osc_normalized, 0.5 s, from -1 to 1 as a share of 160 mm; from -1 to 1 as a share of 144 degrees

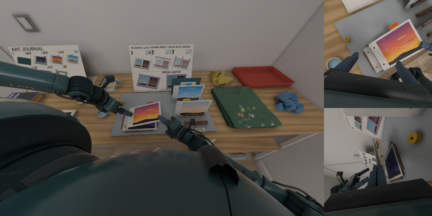R 384 153 91, 39 91 -16, 12 -22 -97, 1. L 341 334 133, 44 -14 -89, -29 -96 1, 106. Base. Head 22 50. Camera 100 29 537, 60 24 -77, 38 -93 0

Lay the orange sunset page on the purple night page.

[0.000, 0.000, 0.000, 0.000, 0.000, 0.000, 1.00, 0.017, -0.002, -0.180, 0.001, 0.001, 0.039, -1.00, 0.000, 0.000, 0.000, 0.000, 0.000]
